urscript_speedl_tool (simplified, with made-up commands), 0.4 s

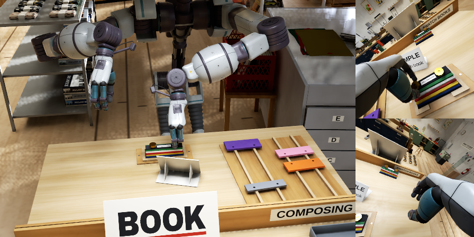R -281 747 1418, 0 100 -1, -28 -1 -96, 42, tips 21 27 154, 34 89 155, 9 89 155. L -24 950 1450, 0 100 0, -11 0 99, 14, tips 19 -34 153, 27 -83 155, 9 -55 87. Base. Camera 1022, -1 50 86, 100 2 0

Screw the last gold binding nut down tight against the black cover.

right: speedl(in_tool([0.000, 0.000, 0.000, 0.00, 0.00, 0.00]), a=5)
right: rq_move(165)
right: set_thumb([0.000, 0.000, 0.000])
right: set_index([0.000, 0.000, 0.000])
right: set_middle([0.000, 0.000, 0.000])
left: speedl(in_tool([0.000, 0.000, 0.000, 0.00, 0.00, 0.00]), a=5)
left: rq_move(255)
left: set_thumb([0.002, -0.046, -0.009])
left: set_index([0.006, 0.045, -0.009])
left: set_middle([0.000, 0.000, 0.000])
set_base([0.000, 0.000, 0.000])
